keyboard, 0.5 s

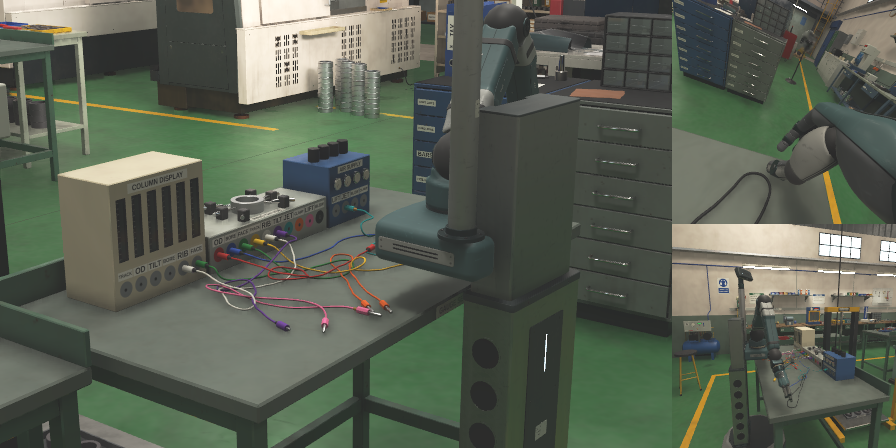R 517 706 2644, -13 94 32, 76 -11 64, 9, tips 15 30 124, 15 63 125, 7 44 74. Base. Camera 767, 0 28 96, 100 0 0

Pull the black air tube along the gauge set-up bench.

> a6 f14 w2
